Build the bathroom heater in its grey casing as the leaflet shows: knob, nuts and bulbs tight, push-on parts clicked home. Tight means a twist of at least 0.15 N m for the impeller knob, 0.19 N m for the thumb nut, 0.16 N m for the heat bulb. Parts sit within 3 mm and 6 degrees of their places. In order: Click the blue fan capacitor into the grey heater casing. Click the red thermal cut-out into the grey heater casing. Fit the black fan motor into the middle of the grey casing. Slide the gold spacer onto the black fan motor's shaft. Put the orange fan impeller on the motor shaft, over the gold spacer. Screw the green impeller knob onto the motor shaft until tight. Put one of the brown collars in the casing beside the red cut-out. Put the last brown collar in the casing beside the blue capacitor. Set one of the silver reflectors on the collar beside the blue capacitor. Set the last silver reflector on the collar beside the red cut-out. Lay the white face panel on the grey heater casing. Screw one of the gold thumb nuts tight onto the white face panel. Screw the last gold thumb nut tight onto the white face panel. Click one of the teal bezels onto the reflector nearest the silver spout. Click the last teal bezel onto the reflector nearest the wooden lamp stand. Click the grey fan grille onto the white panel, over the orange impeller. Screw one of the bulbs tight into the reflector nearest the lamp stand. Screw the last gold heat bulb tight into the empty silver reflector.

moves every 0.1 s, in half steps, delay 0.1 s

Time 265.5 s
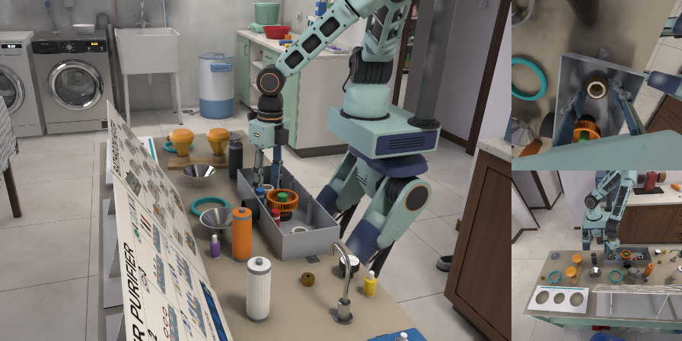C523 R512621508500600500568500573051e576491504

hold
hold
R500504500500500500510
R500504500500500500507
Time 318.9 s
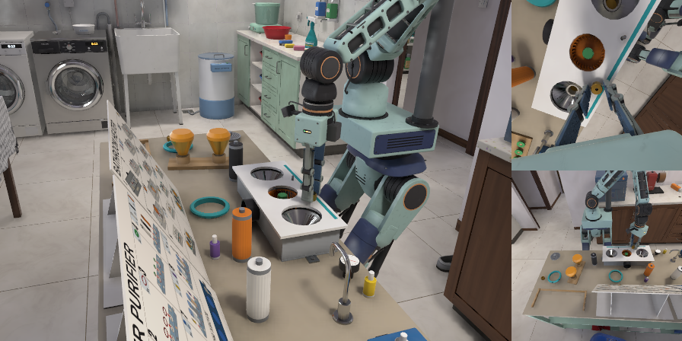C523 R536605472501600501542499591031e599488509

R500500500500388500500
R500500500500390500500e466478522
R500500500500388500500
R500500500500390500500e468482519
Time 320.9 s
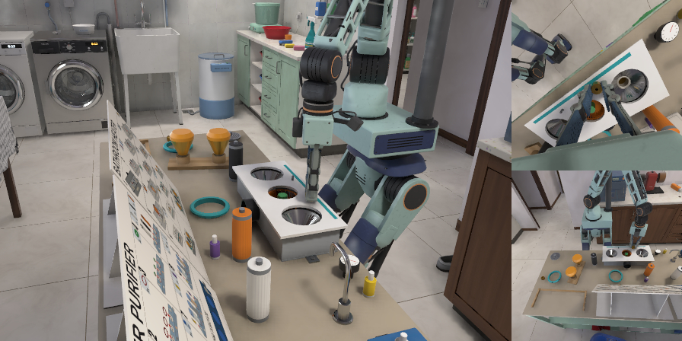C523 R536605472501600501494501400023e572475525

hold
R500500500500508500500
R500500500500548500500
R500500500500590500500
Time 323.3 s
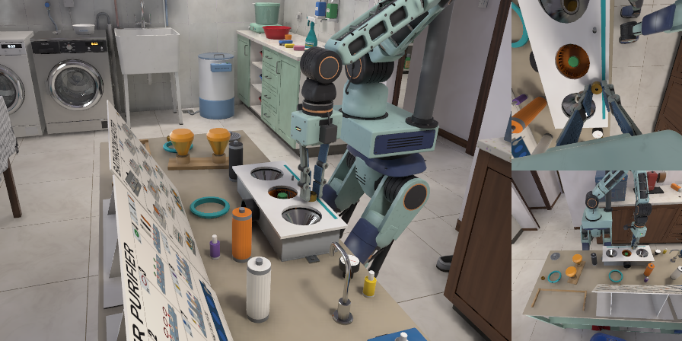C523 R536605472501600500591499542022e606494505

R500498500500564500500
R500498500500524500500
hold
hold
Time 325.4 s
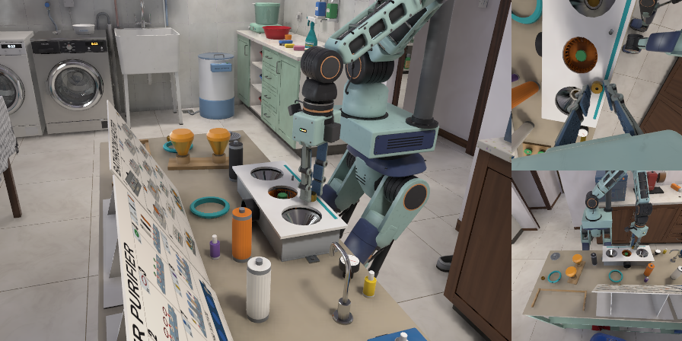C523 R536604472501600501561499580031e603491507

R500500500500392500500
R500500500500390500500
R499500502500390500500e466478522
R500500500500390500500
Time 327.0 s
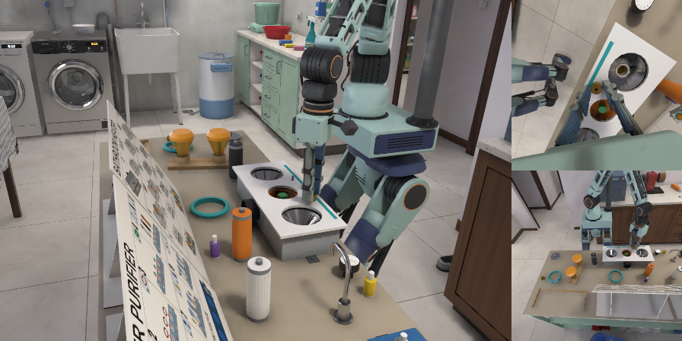C523 R536604472501600501460501408031e575476524

R500500500500388500500e479496512
R500500500500390500500
R501500498500390500500
R500500500500416500500
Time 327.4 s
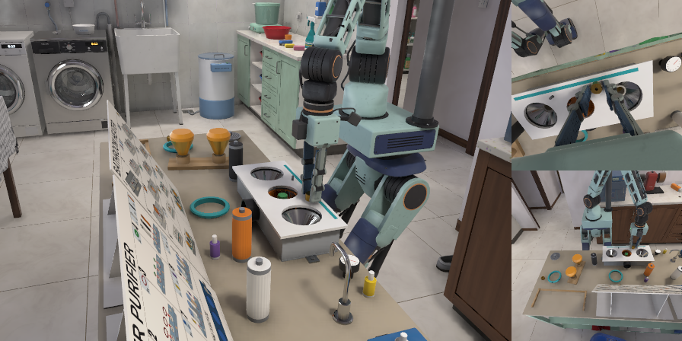C523 R536604472501600501542500409031e569475527

R500500500500462500500
R502500501500490500480
hold
R500500500
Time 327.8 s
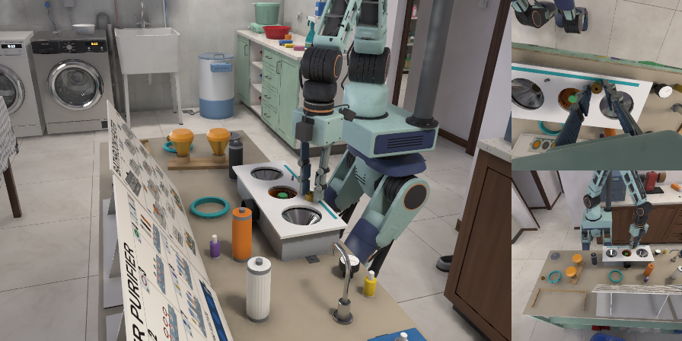C523 R536604472500600501566500425026e566475528

hold
hold
hold
R500500500500526500500
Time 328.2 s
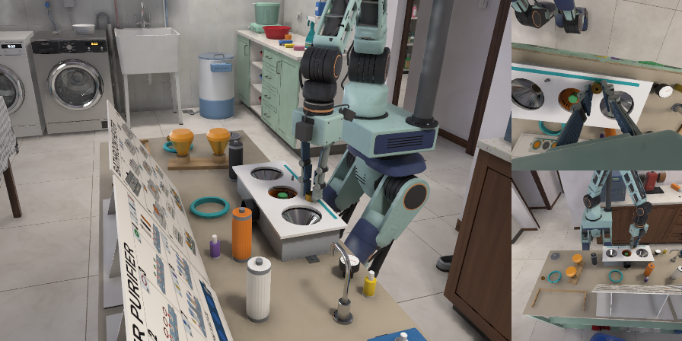C523 R536604472500600501566500425022e566475528

R500500500498570499500e520502490
R500500500498602499500
R500500500500610500500
R500500500500612500500
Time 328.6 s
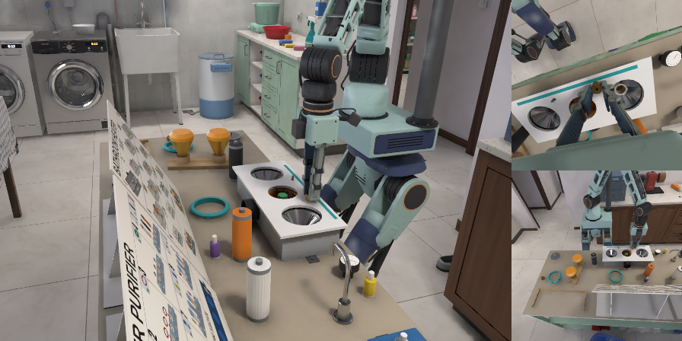C523 R536604472501600500505500400022e571475526

R500500500500612500500e529506484
R500500500500612500500
R500500500500612500500
R498500499500610500500
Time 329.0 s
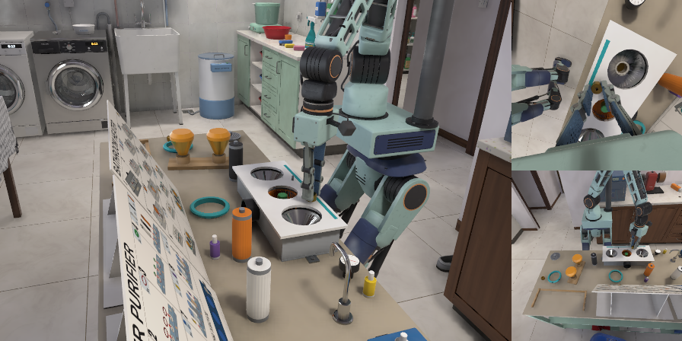C523 R536604472501600500435501424022e575476524

R498500499500610500500e530508480
R498498499500610500500
R500498500500612500500
R500498500500612500500e532514481
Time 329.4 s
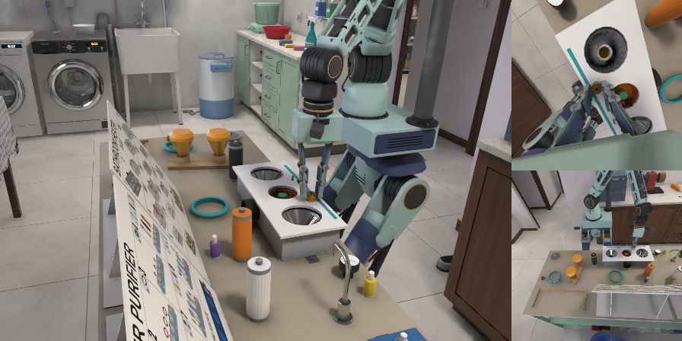C523 R536604472501600500400501498022e582477520

R500498500501612498500
R500498500500612500500
R500498500500612500500e537520478
R500498500500612500500
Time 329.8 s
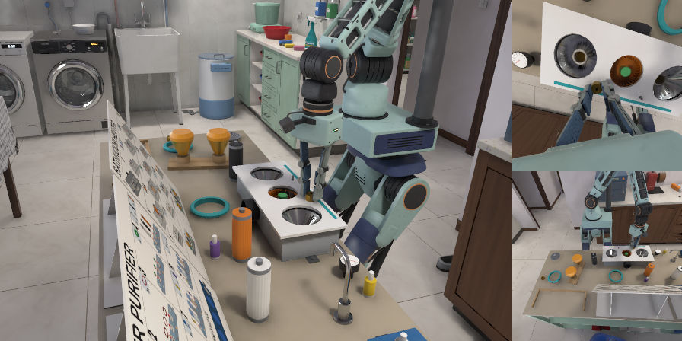C523 R536605472501600500433500574022e588480516

R500498500500610500500
R500498500500610500500e537526478
R500498500500612500500
R500498500502612501500
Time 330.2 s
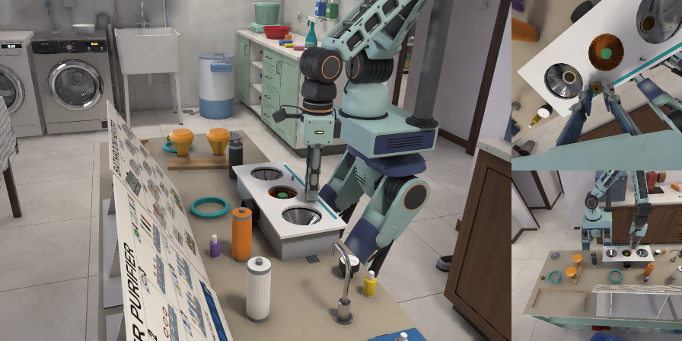C523 R536605472501600500511500599022e596485511

R500498500502612501500
R500498500500612500500e536536475
R500498500500612500500
R501498498502584501500
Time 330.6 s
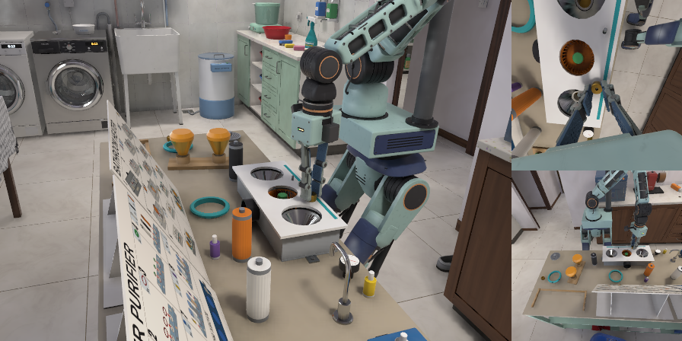C523 R536605472501600500582499557022e604492506

R501498498502540501500
hold
hold
R500498500500532500500
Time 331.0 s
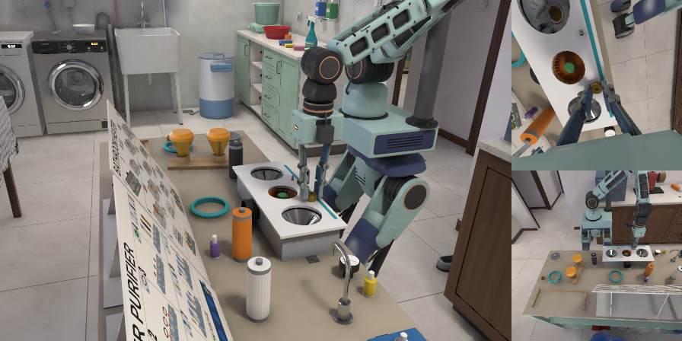C523 R536605472501600501595499531022e607496504

R500498500500558500500
R500498500500544500500e514516491
hold
hold
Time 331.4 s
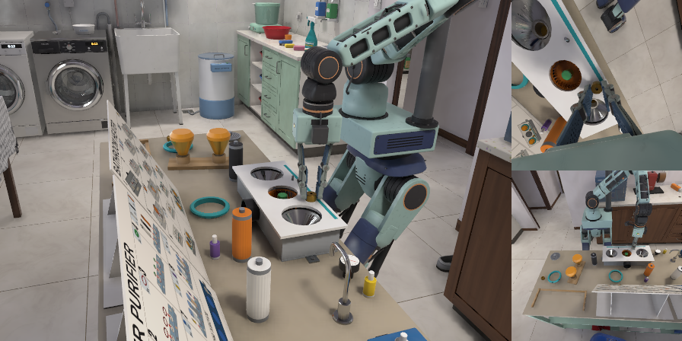C523 R536605472501600501600499504022e609498502

hold
R500498500500502500510
R500498500500502500509
hold
hold
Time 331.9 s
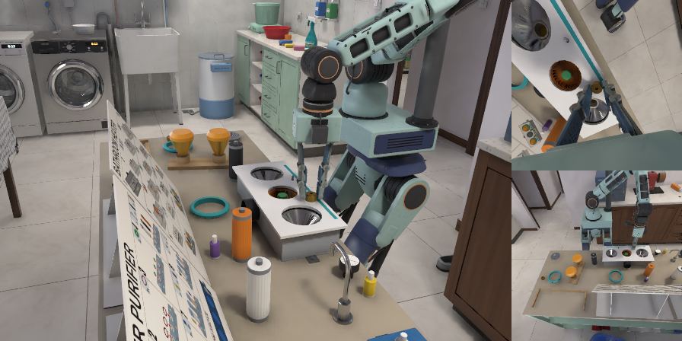C523 R536604472501600501600499503030e609499502

hold
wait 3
R500502500
hold
hold
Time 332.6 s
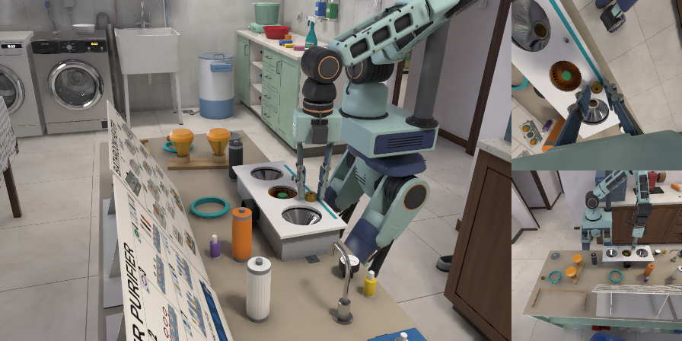C523 R536605472501600501600499503032e609499502

hold
R500482500
R499462502
R497434508500498500500
R488416519500494500500
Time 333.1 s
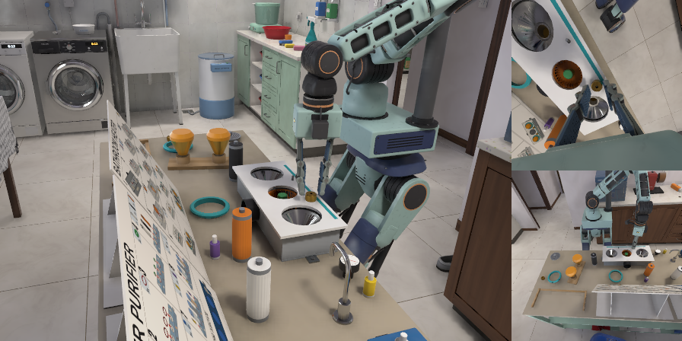C523 R536601472501600501600499503032e609497504

R466432545500474500500e482458534
R442460574500452500505e459456532
R428484593503440500500
R422496604503436500500
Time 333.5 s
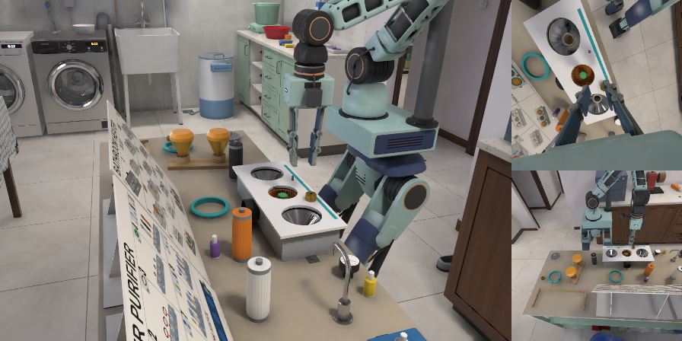C523 R529587481500600500597500522032e605487512

R422500604502436501500
R421500606502434501500
R421500606502434501500e422470537
R422500604502436501500e424478535
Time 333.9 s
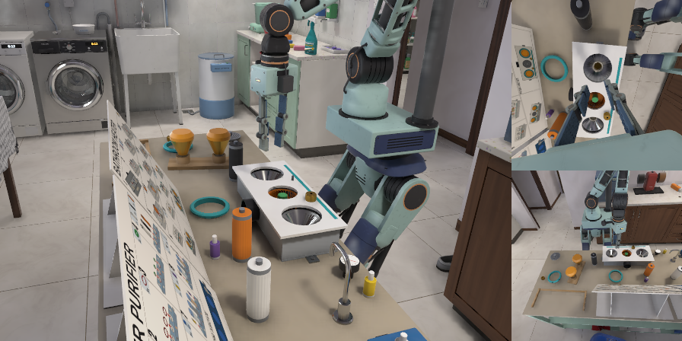C523 R511586504501600500575499566036e588477521

R421500606502434501500e422484537
R422500604502434501500e425492536
R422500604502434501500e425496534
R421498606502434501500e423502532
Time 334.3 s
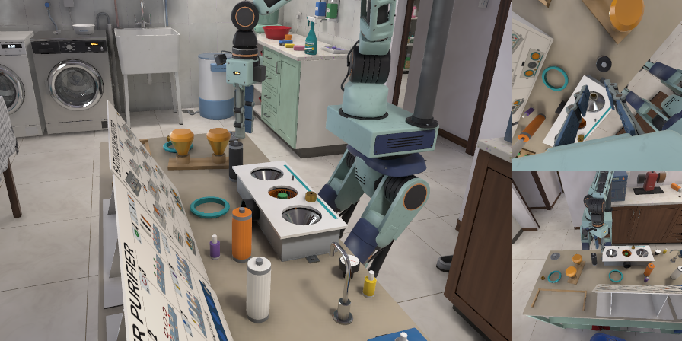C523 R494586527501600500534500594036e570474529

R421500606502434501500e422506534
R422500604502436501500e424512535
R423500607502434501500e422516537
R424500605502434501500e424520541
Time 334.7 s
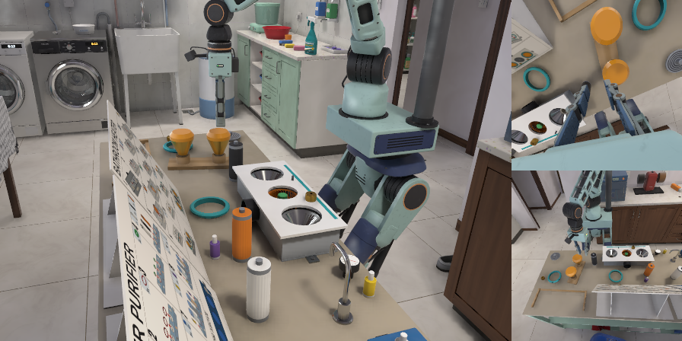C523 R476586550501600500485500599037e553475536

R422500604502434501500e424526545
R422500604502434501500e424530551
R425500604500436503500e428532556
R424500605500436503500
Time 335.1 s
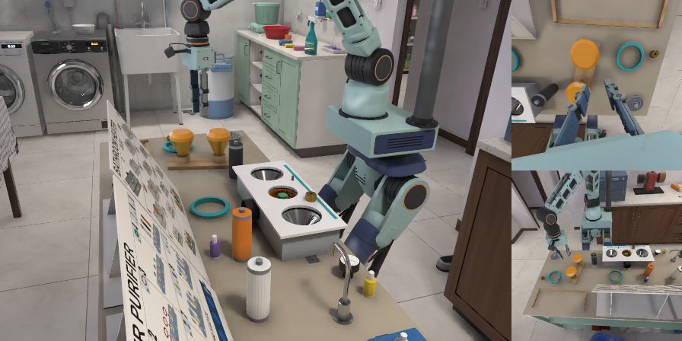C523 R459586572501600500439500579036e535481546

R426500599502438501500
R431504593502440501500
R437514585502444501500
R446526572500452500500
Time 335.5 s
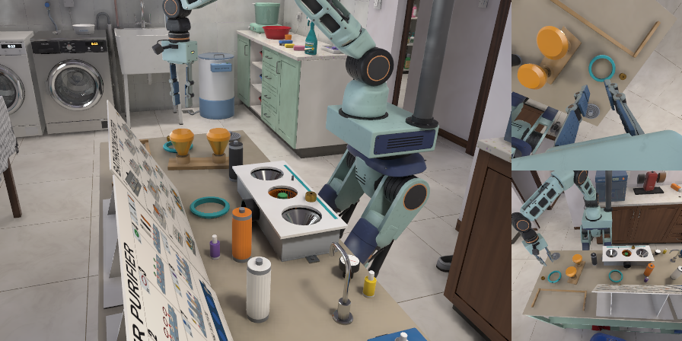C523 R442586594501600500409501542036e519491561

R453540560499454502500
R460556553500456503500e463554540
R471570538500464503500
R479580524502472501500
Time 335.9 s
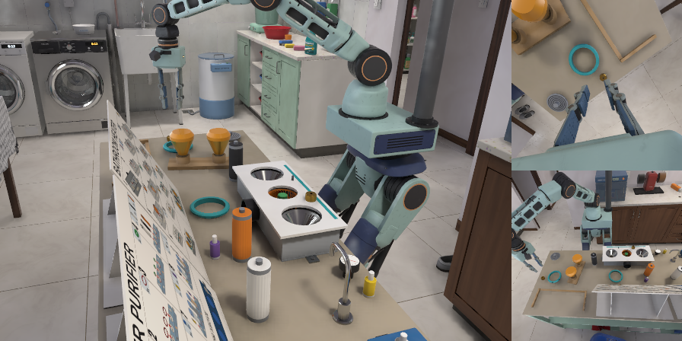C523 R432595609501600499400501507037e509504574

R488576513502486501500
R494566505500496503500
R498546503
R500528500
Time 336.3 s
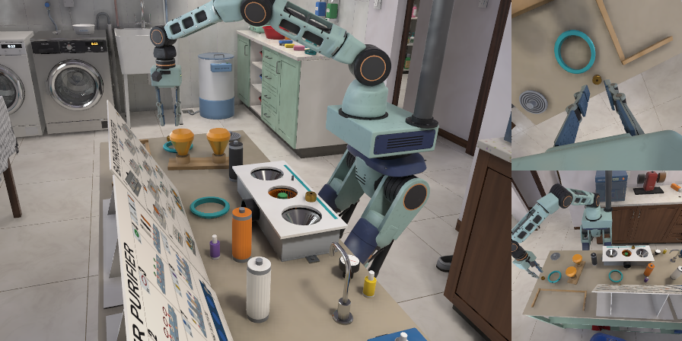C523 R429611612501600500400501494036e504513578

hold
hold
hold
R500500500
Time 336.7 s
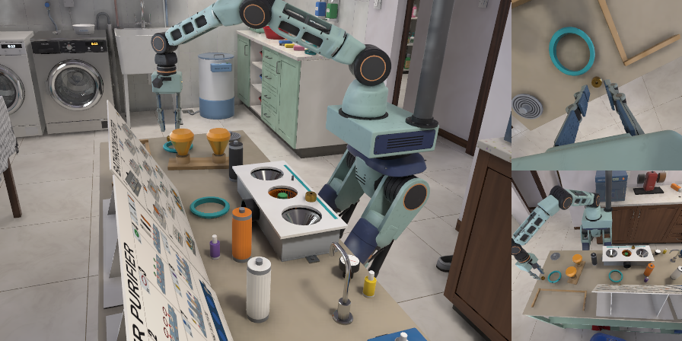C523 R429615612500600500400500494036e503514578

R500502500
R500510497
R498520496
R500530497
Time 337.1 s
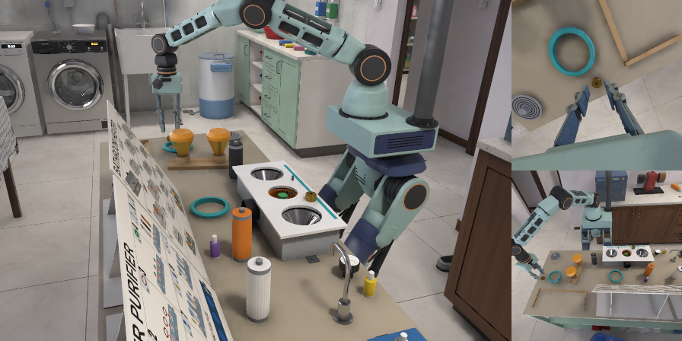C523 R429617612500600500400500494037e503514578

R500532500
R500526500
R498516499
R498506499
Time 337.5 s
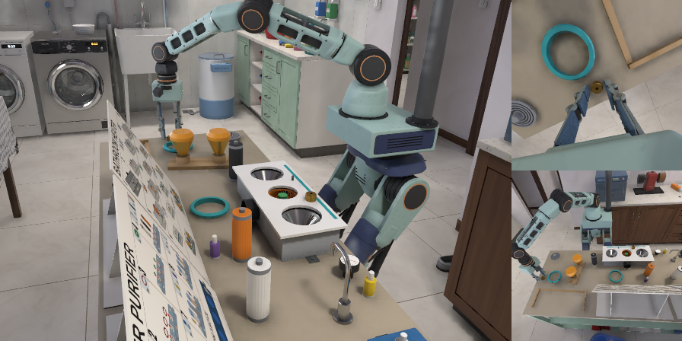C523 R429623612500600500400500494037e502517578

hold
hold
R500500500500500500475
hold
hold
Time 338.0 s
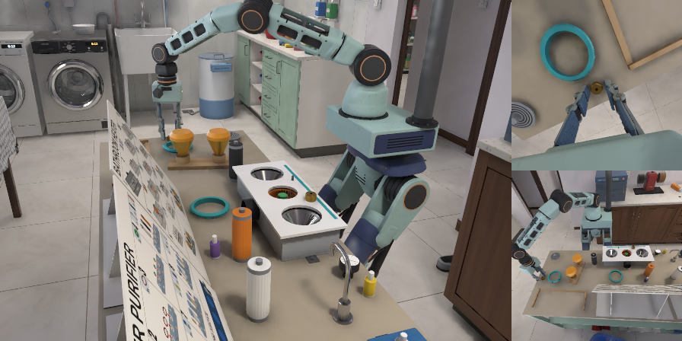C523 R429623612500600500400500494034e502518578

hold
hold
hold
R500492500
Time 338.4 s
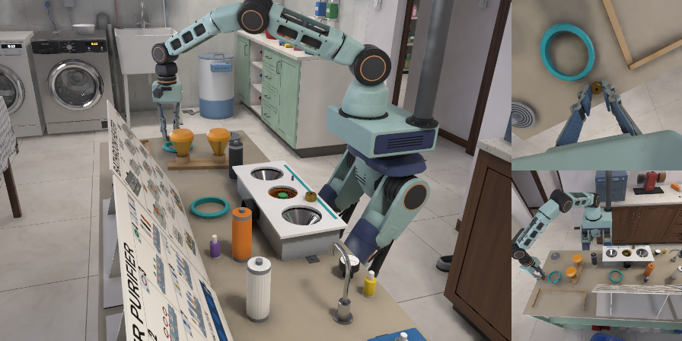C523 R429623612500600500400500494024e502518578

R500476500
R501450498
R504422498e516464489
R509406492500494500500
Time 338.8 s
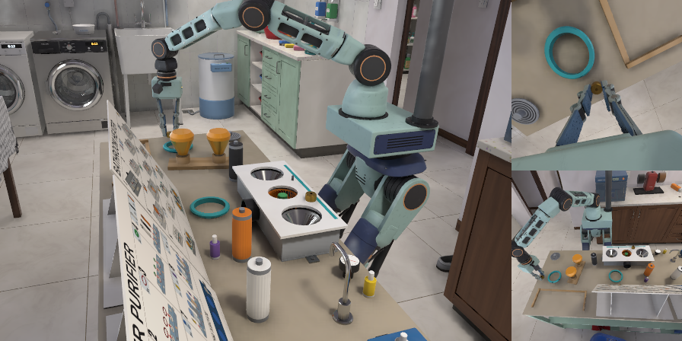C523 R429618612500600500400500494024e503515578

R516400482501480498500
R527406470501470498500
R539416454500468497500
R553434440500466497500
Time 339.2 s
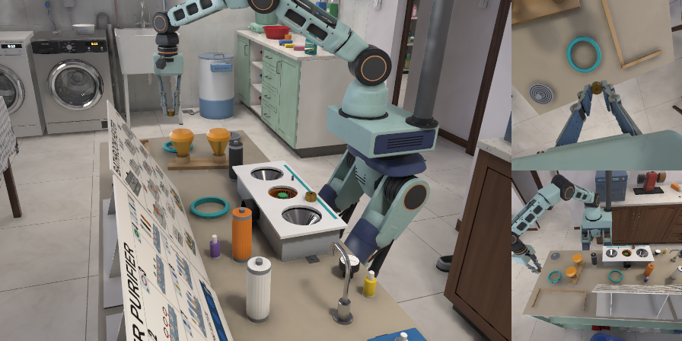C523 R432597608499600500402499481024e510502574

R562454427500464497500e561430458
R568474419498464499500e564436458
R574488411498462499500
R581496406500460497500
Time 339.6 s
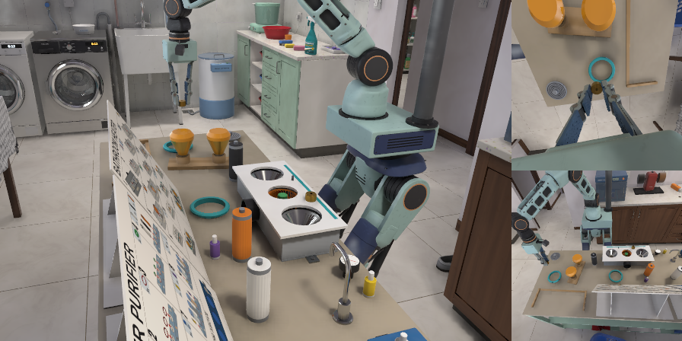C523 R445586593499600500410499456024e524486566

R581498406500460497500
R580500403500460497500
R581500406500462497500
R581500406500460497500
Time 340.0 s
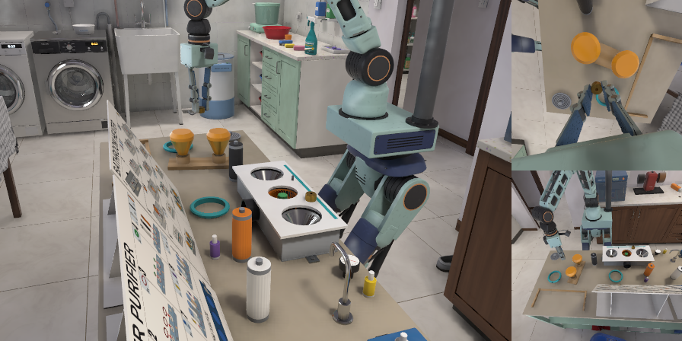C523 R463585572500600500428500431024e540474560

R580500403498460499500
R579500404498460499500
R581500406500460497500
R581500406500460497500
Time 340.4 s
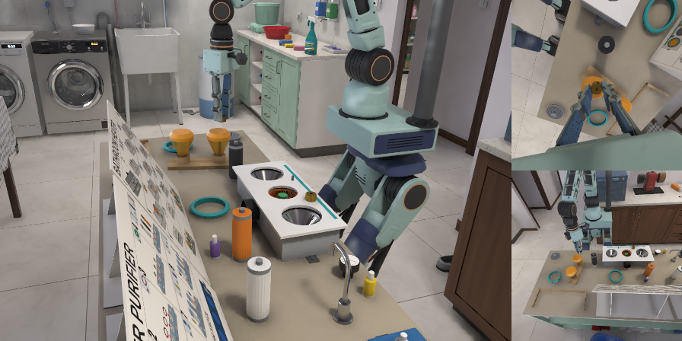C523 R482585551500600500453500412024e555468559

R580500403498462499500
R582500404498462499500
R581498406500460497500
R581498406500460497500
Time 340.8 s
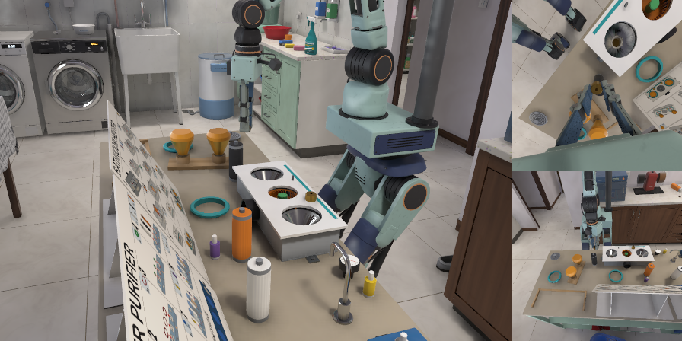C523 R500586530500600500481500402024e565465559

R577500408498462499500
R572502414498464499500
R562502427498470499500
R551512438498474499500
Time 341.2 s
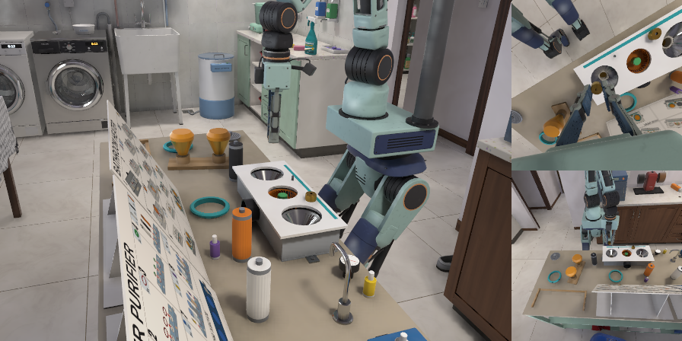C523 R517585511500600501511501401024e570464557

R544528448498476499500e496506469
R532544461500480497500e489510464
R520554477498488499500e482512464
R507548490498494499500
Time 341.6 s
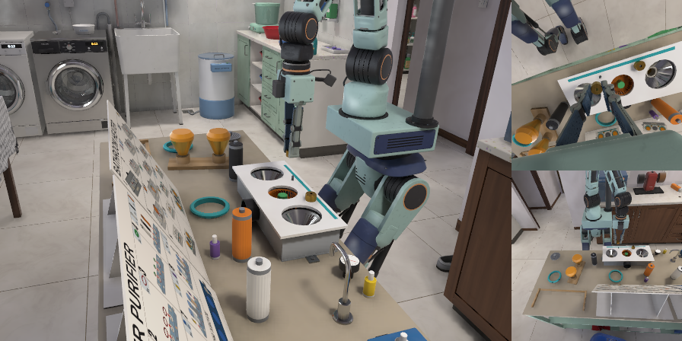C523 R527591499501600501529501404024e569465551

R502532497
R500518500
hold
R500500500
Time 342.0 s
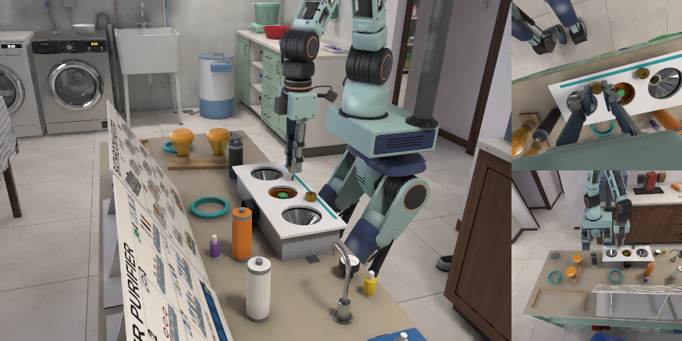C523 R528599498501600501531500405024e566467547

hold
hold
R498506499499500502500
R498514499
R498518499
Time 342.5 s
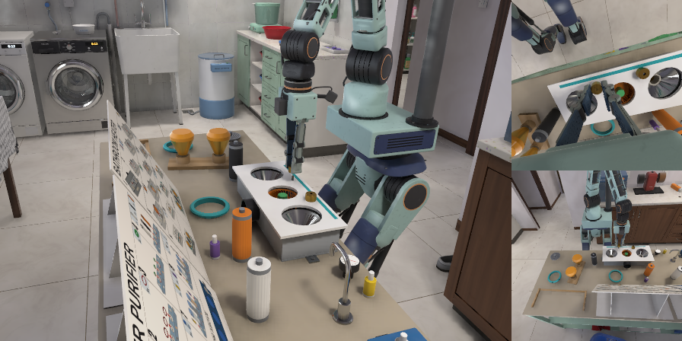C523 R528600498501600500531500405024e565467546

R498516499
R500514500
R500512500
R500508500
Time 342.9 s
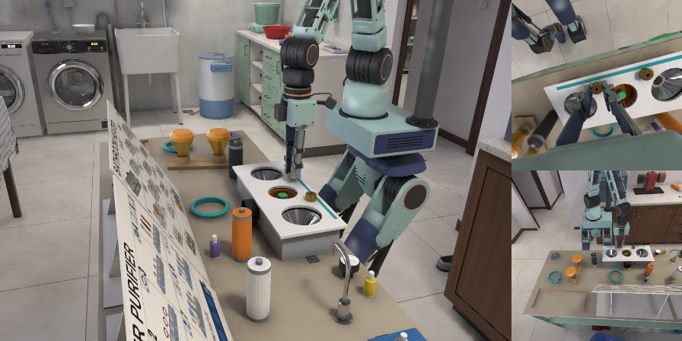C523 R528603498501600500531500405024e564468544

hold
hold
R500502500500550500500
R500502500500598500500
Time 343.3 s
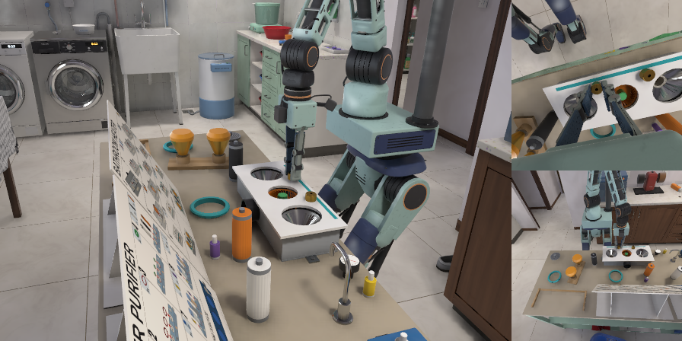C523 R528604498501600500526500404024e563468544

R500502500500614500500
R500502500500618500500
R498502499500616500500
R498502499500616500500e519504482
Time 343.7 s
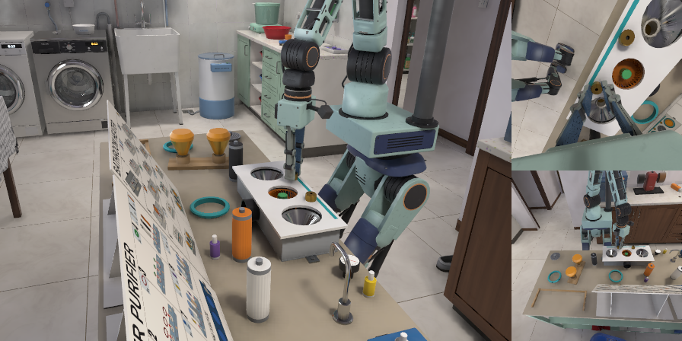C523 R528604498500600500444500417024e566469542

R498502499498616499500
R498502499500618500500
R498502499500618500500
R498502499500616500500e520504480
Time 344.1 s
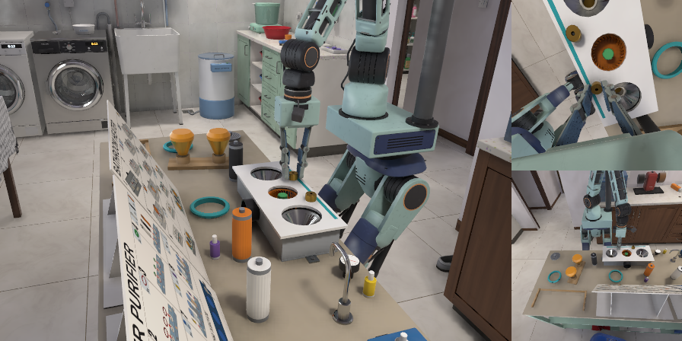C523 R528604498500600500400501491024e570469539

R498502499500618500500
R498502499500616500500
R498502499498616499500
R498502499499616502500e524508478
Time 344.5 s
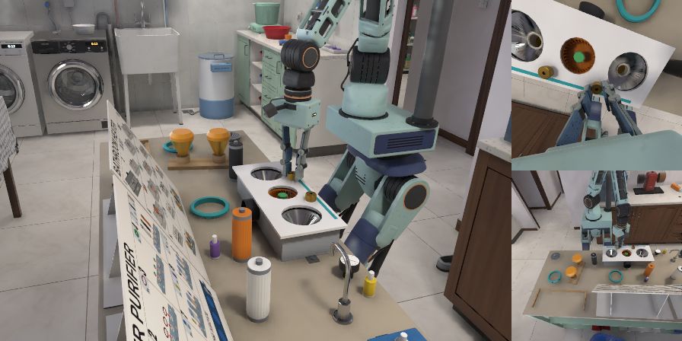C523 R528604498501600500430500571024e574470535

R498502499500618500500
R498502499500620500500
R498502499500618500500
R498502499499616502500e532514471
